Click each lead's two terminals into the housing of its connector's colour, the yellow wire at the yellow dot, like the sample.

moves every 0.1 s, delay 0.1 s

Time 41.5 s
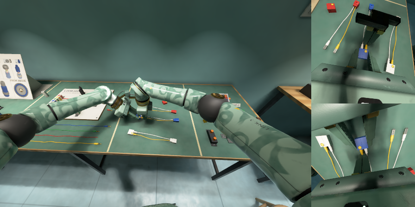C544 R485622344502600501506499600000e546561307 L474621346569572498496500400026e403562285

hold
R500498498
R506498498
R507498498
R505499499
R498499499
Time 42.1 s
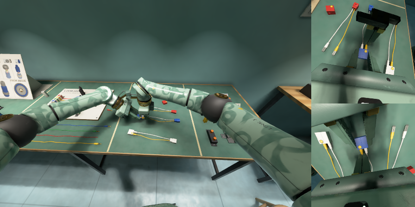C544 R487621343500600501505499600000e550562308 L476621345570571497496500400026e403562286

R493499499
R496499499
R500499499500500500510
R502499499500500501507
R501498500
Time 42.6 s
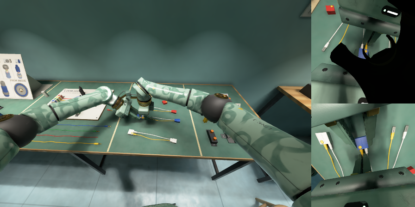C544 R486621343500600501505499600010e549562307 L476621345570571498496500400026e404562286

R500494500
R500489500500500500522
R506482500 L501503499
R515478499 L501507499
R522479498 L500508500
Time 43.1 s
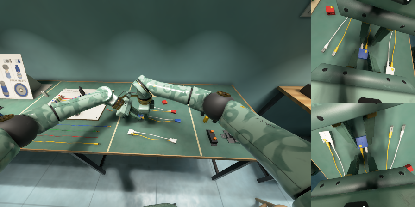C544 R487617343500600501505499600026e551560308 L476621345571571497496500400026e404563286

R526482497500501500500 L500507500
R536485495500502500500 L500506500
R546487494500503500500 L500504499500500500514
R551490494499503500500 L500501499
R552493494 L501499500
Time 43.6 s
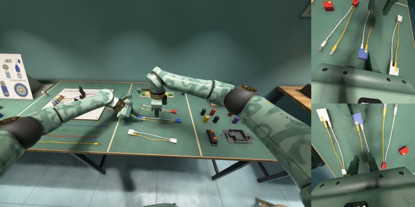C544 R504608341499600502508499600026e570556309 L476625345571571497496500400026e405565286

R551496494499502499500 L504490501500497500500
R552498493499503499500 L509481501500494500510
R553499493 L518475502500492500500
R552500493500502500500 L528473503500491500500
R546501494500503500500 L536477504500491500500
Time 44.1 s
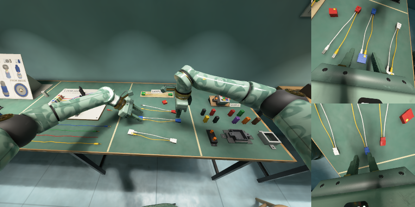C544 R531606338500600501512499599026e595554302 L480619346571571502503500400050e404561286

R538502495499503499500 L538482505500491500500
R528503496499502499500 L539487505500491500500e520483513
R520503497 L541491505500491500500
R511501498 L541494505500491500500
R504500499 L540496505500490500500
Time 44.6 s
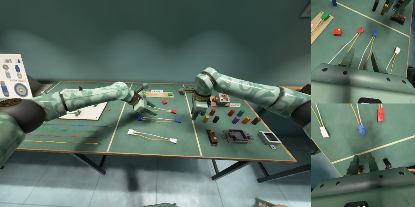C544 R550607336500600500516500599026e609553293 L500610349569571514520500402050e413553292

L536499505500490500500
L531501504501491500500
L523502503501492500500e524484506
L515502502500493500500e520481505
L507501501e513487503
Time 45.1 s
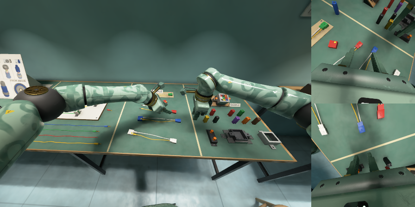C544 R551608336500600500516500599026e609553293 L518610352566571525536500407050e427546297

L502500500e504495501
Le501499500
hold
hold
hold
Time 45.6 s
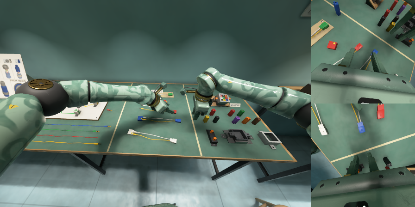C544 R551607336500600500516500599026e609553293 L520610352565571527539500408050e431543298

B502500500
B505501500
B508501500
B512502500
B515502501
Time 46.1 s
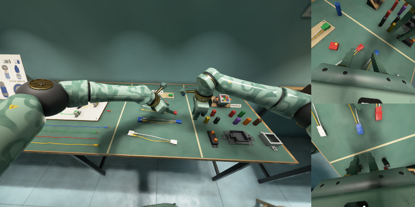C544 R551608336500600500516500599026e609553292 L520610352565571527539500408050e431543297

B518503501
B520503500
B521503500
L500500500 B522503500
B522503501
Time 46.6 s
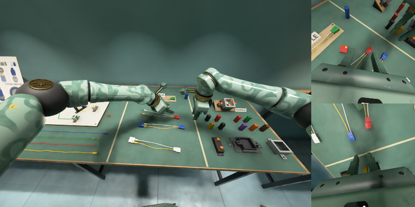C544 R551608336500600500516500599026e609553292 L520610352565571527539500408050e431543297

B522504501
B521504500
B520503500
B518502500
B515502501
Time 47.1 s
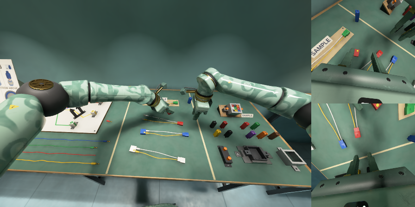C544 R551608336500600500516500599026e609553292 L520610352565571527539500408050e431543297

B513502500
B510502500
B506501500
hold
hold
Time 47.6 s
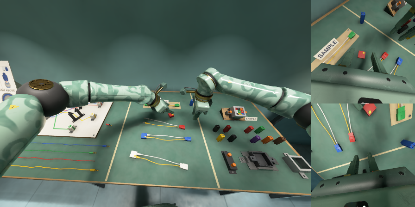C544 R551608336500600500516500599026e609553292 L520610352565571527539500408050e431543297

hold
hold
L500502500500500500492
L502511500
L504521500
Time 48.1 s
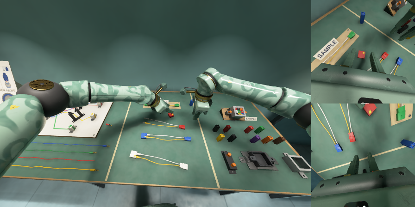C544 R551608336500600500516500599026e609553293 L520611352565571527539500408042e431543298

L505526500
L505525501
L504520500
L503514500500499500500
L501507500
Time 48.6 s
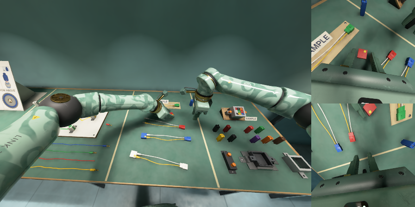C544 R551608336500600500516500599026e609553293 L523623353565571527539500408042e435554297

hold
hold
L500499500500500500460
L500499500500500500460
L501499499500500500470
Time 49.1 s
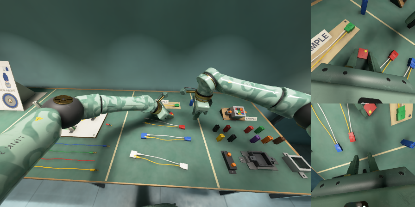C544 R551608336500600500516500599026e609553293 L523624353565571528539500408027e436555297

hold
R498499500500500500516 L499498499500501500500
R487499501 L492492499500504500500
R473500503 L483485498501507500500
R458500504 L471482497500510500500
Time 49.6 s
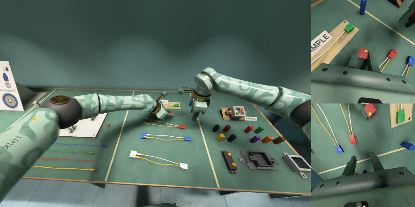C544 R547608337500600500516500599042e607553294 L521622353566571525536500407026e434555297

R450500505 L463485495500511500500
R447500506 L458489495500512499500
R446501506 L456493495500512499500
R446502506 L456496495500513500500
R446504506 L455498494500513500500
